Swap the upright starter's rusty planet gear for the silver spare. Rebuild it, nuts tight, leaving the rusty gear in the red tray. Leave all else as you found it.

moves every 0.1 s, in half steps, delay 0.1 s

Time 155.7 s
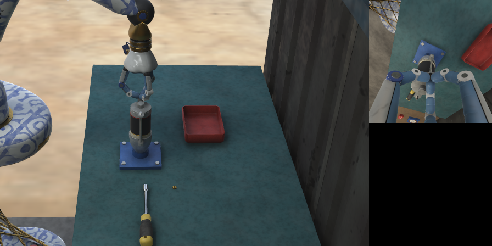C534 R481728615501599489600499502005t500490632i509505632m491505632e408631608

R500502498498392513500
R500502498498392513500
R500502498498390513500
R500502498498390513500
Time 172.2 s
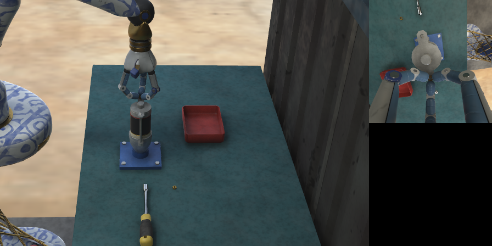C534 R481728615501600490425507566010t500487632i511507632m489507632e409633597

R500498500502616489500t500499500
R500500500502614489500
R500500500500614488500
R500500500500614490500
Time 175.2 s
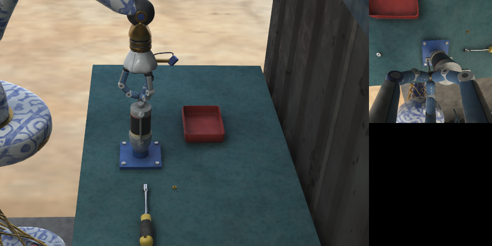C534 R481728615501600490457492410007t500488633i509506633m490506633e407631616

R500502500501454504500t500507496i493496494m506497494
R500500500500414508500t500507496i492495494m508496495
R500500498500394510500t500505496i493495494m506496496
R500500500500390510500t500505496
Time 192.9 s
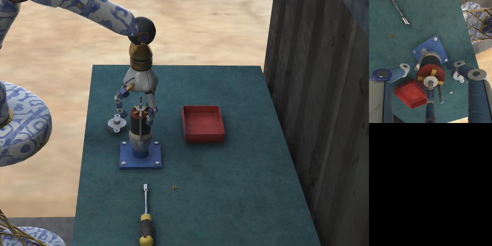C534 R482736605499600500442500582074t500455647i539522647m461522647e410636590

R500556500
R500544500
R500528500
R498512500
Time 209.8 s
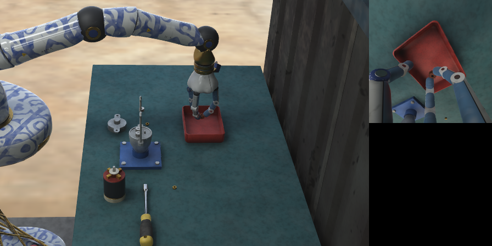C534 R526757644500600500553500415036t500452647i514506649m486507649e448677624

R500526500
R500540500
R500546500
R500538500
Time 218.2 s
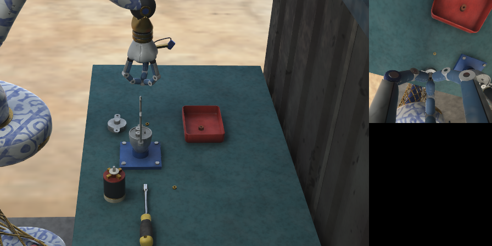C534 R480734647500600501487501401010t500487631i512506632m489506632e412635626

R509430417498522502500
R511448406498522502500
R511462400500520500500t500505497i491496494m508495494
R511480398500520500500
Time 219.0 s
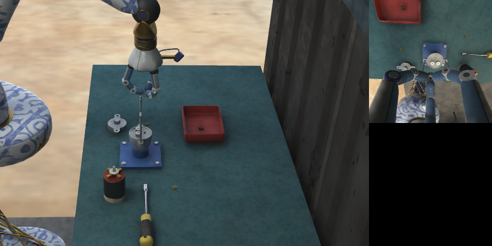C534 R485721610500600500460500408010t500487632i512506632m489506632e408631614

R500592488
R500574500e528516495
R500548502e519510494
R500524500
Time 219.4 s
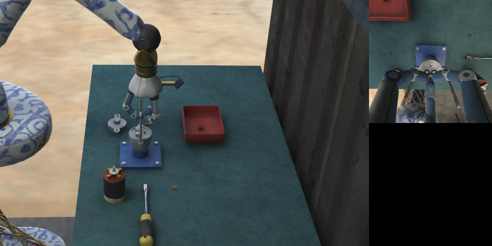C534 R486740605500600500458500409010t500487632i512506632m489506632e415636613

hold
hold
R498498500
R498500500
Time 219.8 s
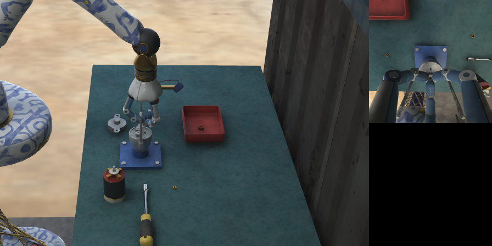C534 R486742605500600500458500409010t500487632i512506632m489506632e417636612

R498510500
R498520500
R498524500
R498520498
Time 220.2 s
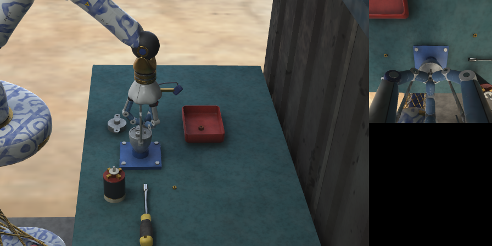C534 R485744605500600500458500409010t500487632i512506632m489506632e417637612

R500510498
R500502500
hold
R500500500
Ri490497494m508494494
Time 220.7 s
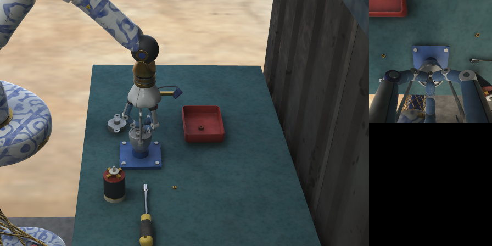C534 R485747605500600500458500409010t500487632i512506632m489506632e418637612

R500502500
R502506500
R502508500
R500508500
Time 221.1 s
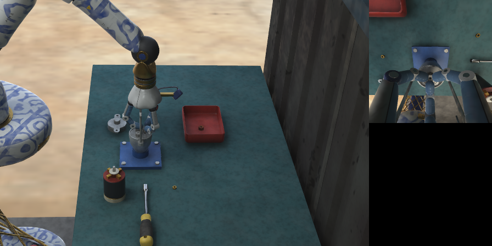C534 R485748605500600500458500409010t500487632i511506632m488506633e419638612

R500510500
R500508500
R500504500
hold
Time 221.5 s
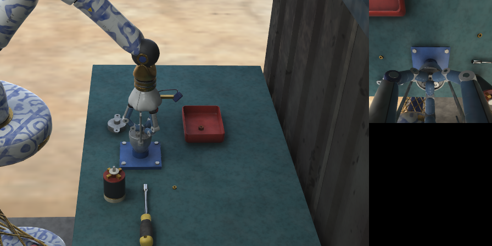C534 R485750605500600500458500409010t500487632i511506632m488506633e420638612

R500502500
hold
Rt500504497i494497495m507496495
Rt500501499i498499498m502498498
Rt500499500i500501500m499500500
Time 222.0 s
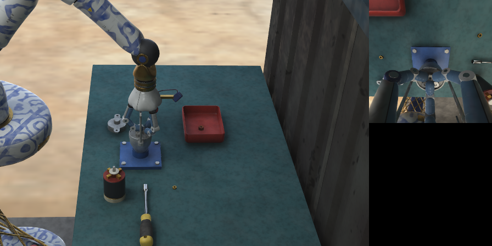C534 R485750605500600500458500409010t500487632i511506632m488505632e420638612

Rt500499500i501501500m498501500
R500498500t500498500i502501500
R500486500t500497500i503502500m497502501
R500470500t500497500i504502500m496503501
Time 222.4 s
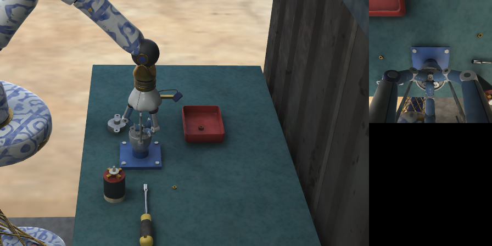C534 R485749605500600500458500409013t500485632i512507632m487506632e420638612

R500442500
R500416500
R498404498t500499501i501501501m500501500
R498404498
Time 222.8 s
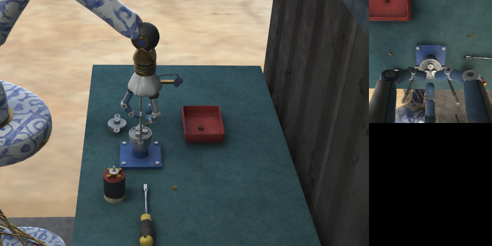C534 R485735605501600500458501409020t500482632i515509632m484509633e414635612

R500424500
R500450502
R500476502
hold
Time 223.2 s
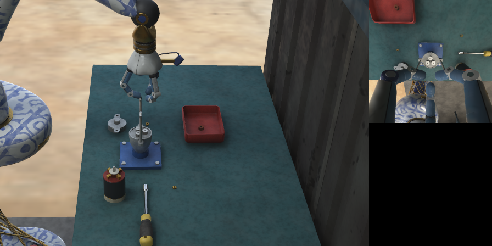C534 R485721605501600500458500409021t500482633i516510633m484509633e408631612

R500500500
hold
Ri501500500
Rt500493506i507503506m493504506
Rt500476514i524513515m477514515
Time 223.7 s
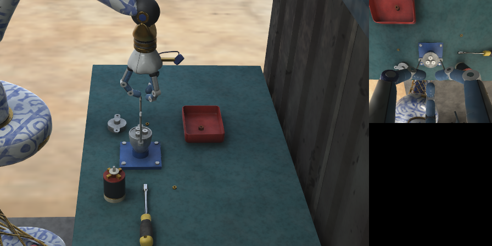C534 R485721605500600500458500409022t500481633i516510633m484509633e408631612

Rt500454515i539523515m461523515
Rt500452508i545526507m455526507
Rt500463500i530518500m469517500
Rt500480497i518510497m482510497
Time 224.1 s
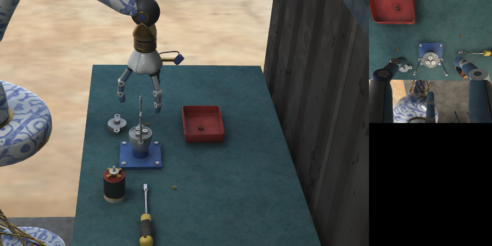C534 R485721605500600500458500409121t500432650i560534650m441535650e408631612

hold
hold
R499490496500496500500t500505499i499499499m501499499
R495484487500486500500t500513499i493496499m507496499
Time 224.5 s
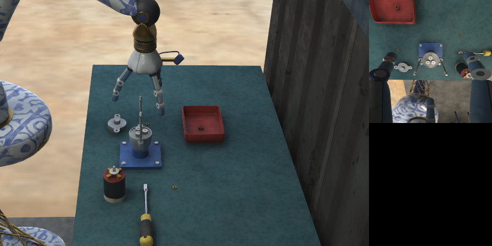C534 R485720605500600500458500409142t500419647i571541647m430540647e408631612

R485484464500462500500t500513499i490495499m509495499
R476490439498436500500t500509500i490495500m510495500
R471496424498418500500t500506500i490494500m510494500
R469500420500412500500t500504500i489494500m510494500
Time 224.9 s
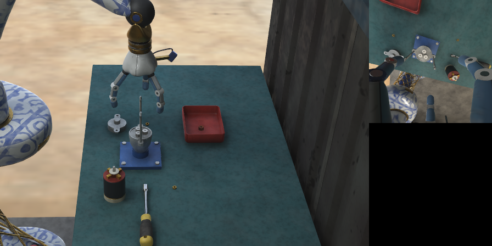C534 R482718596500600500493500400120t500433647i559534647m441534647e405630610

R469508420500408500500t500504500i490494500m510494500
R469516422498406500500t500505500i490494500m510494500
R470528428498406500500t500507500i490494500m510494500
R475540433498406500500t500508500i496497500m509495500
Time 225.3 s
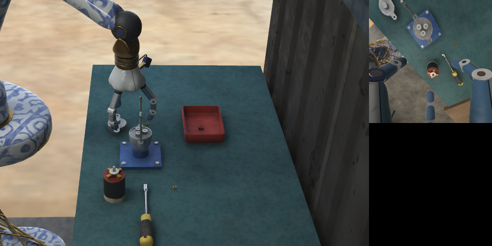C534 R475720579500600500559500419096t500439647i547527647m453527647e402629603

R477552441498406500500t500509500i496497500m504498500
R480562449498408500500t500509500i497498500m503499500
R481566455500414500500t500503500i499500500m501500500
R485562462500424500500t500501500i493496500m506496500
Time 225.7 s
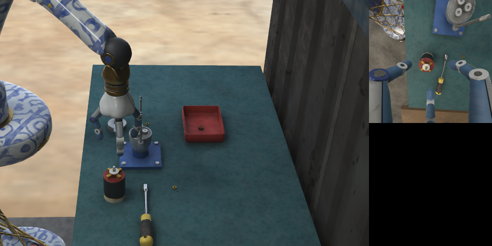C534 R470732566500600500597500475080t500450647i541524647m459524647e404631596

R489546474498448500500t500502500i498499500m501499500
R493528487498472500500t500503500i497498500m503498500
R497514496t500503500i502501500m498501500
R500504498t500502500
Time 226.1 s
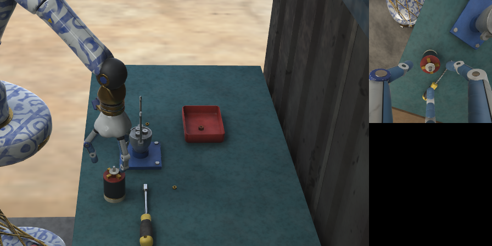C534 R468741562500600500600500509074t500452647i538522647m462522647e406633590

hold
R500498500500500500500
hold
R500502500t500503500i498499500m502499500
R500512500i496498499m504498499
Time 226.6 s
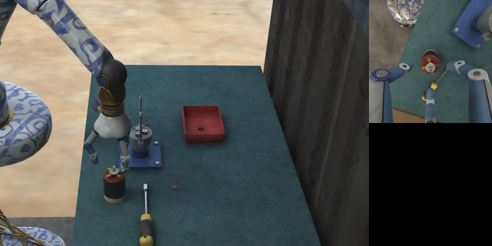C534 R468742561500600500600500509076t500454647i540523647m460523647e407634590

R500526502t500502500i498499500m502499500
R500546500
R500562500
R500568500
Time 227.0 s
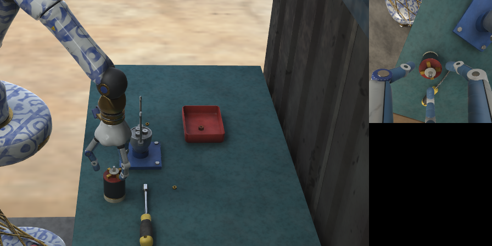C534 R468749561500600500600500509071t500456647i538522646m463522647e409636589

R500568500
R500566500
R500560500
R498544500
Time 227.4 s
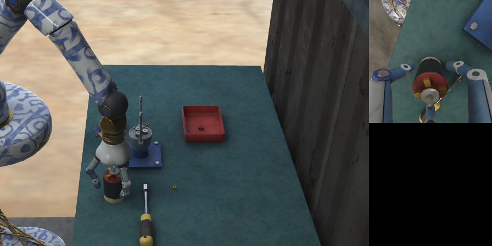C534 R468764562499600500600501509071t500456647i538522647m462522647e416641585

R498526500
R498512500
hold
hold
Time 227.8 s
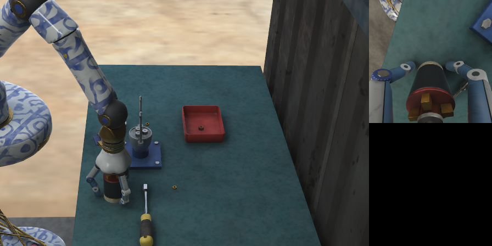C534 R468769562500600500600500509071t500456647i538522647m462522647e419645583

hold
Rt500506500i495497500m505497500
Rt500511500i490495500m509495500
Rt500507498i491495498m509495498
Rt500501500i499500500m501499500
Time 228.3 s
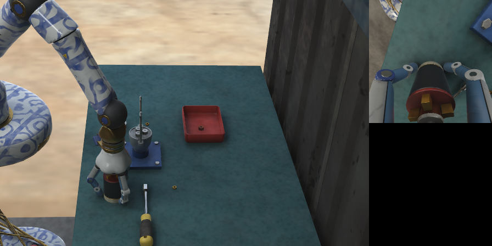C534 R468769562500600500600500509057t500464647i532518647m468518647e419645583

Rt500503499i497498499m504498499
Rt500513497i485491495m516491495
Rt500523492i473484488m527484488
Rt500526490i468482484m532481484
Rt500524491i471484486m529483486
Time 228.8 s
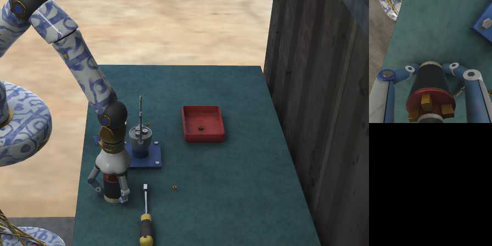C534 R468769561500600500600500509052t500466646i530517646m471517646e419645583

Rt500521492i474486488m526484488
Rt500519494i476487490m523486490
Rt500517494i478488491m521487491
Rt500516495i479489492m520488492
Ri480489492m519488492
Rt500515495
R500496500i481490493m518489493
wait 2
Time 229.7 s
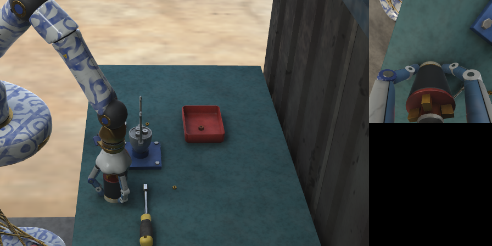C534 R468769562500600500600500509051t500467646i529517646m471517646e419645583

R500492500t500514496
R500486500
R500482500
R500482500i483491494m518490493
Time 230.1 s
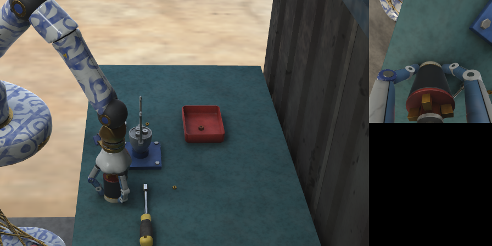C534 R468769562500600500600500509051t500466646i529517646m470516646e419644583

R500486500m517491493
R500486500t500513496i484491494m517491494
hold
Ri485491494m516491494
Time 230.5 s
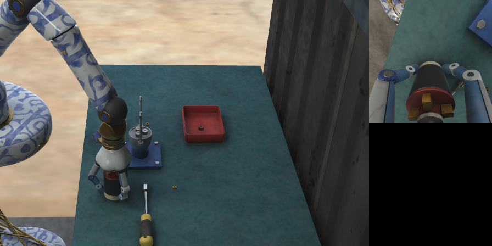C534 R468766561500600500600500509051t500466646i529517646m470517646e418643584

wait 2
R500496500t500512496i485491495
hold
R498496500
Rm516492494
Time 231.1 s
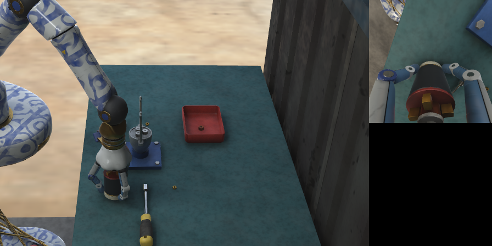C534 R468766561500600500600500509052t500466646i529517646m470517646e418643584

hold
hold
R500488500
R500480500
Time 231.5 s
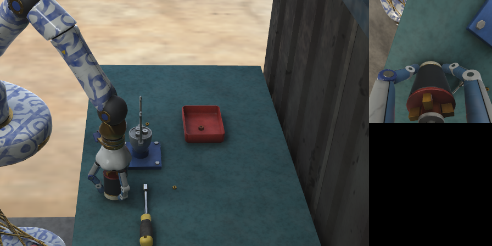C534 R468766561500600500600500509052t500466646i529517646m471517646e418643584

R500468502
R501454504
R502440508t500511497i485492495m515491495
R503432514
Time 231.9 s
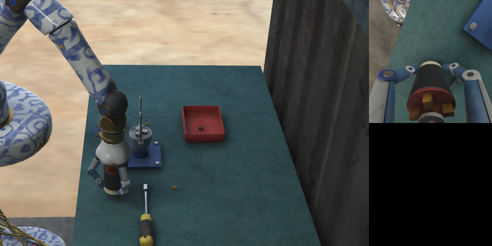C534 R469761562500600500600500509052t500466646i529517646m471517646e415640586

R506428519
R506426523
R507424525i487492495m515492495
R507424527t500511497m514493495
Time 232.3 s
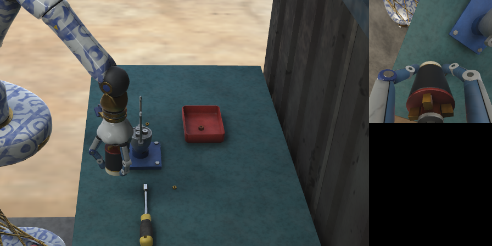C534 R470746566500600500600500509052t500466646i529517646m470517647e409635591

R509426527t500510497i487493495
R510428529
R510432533i488493496m513493495
R511436539
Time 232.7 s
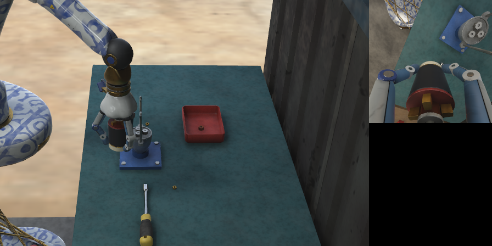C534 R472731572500600500600500509052t500466646i529517646m470517647e403630596

R515442548
R518448554
R519460559
R521472565
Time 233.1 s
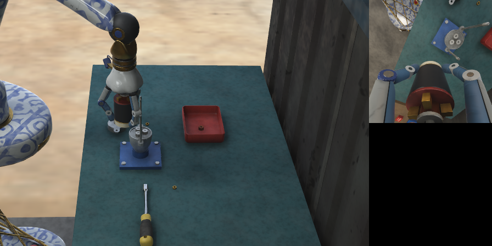C534 R474720580500600500600500509052t500466646i529517646m470517646e400628600

R521482569
R521490567
R520500563
R519510557
